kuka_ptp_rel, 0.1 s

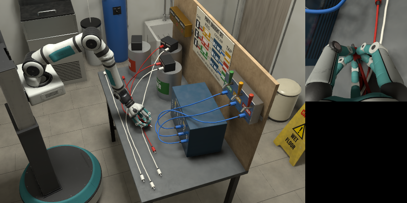R joints 26 60 108 -132 44 -11, 542 -383 41, 31 -73 -61, -24 56 -79, 16, tips 0 -16 143, 14 -5 142, 11 12 143, -11 11 142, -13 -4 141. Torso joints 753. Base. Camera -143 -1522 1452, 39 62 -68, 85 -53 0

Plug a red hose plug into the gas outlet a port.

PTP_REL {A1 -0.10, A2 -0.88, A3 0.64, A4 0.30, A5 -0.14, A6 -0.28}
GRIP(0.2)
SET_thumb({thumb_x 0.0, thumb_y 2.0, thumb_z -2.0})
SET_index({index_x -2.0, index_y 0.0, index_z -2.9})
SET_middle({middle_x -0.9, middle_y -1.9, middle_z -1.9})
SET_ring({ring_x 0.9, ring_y -1.9, ring_z -2.8})
SET_little({little_x 1.9, little_y 1.0, little_z -1.8})
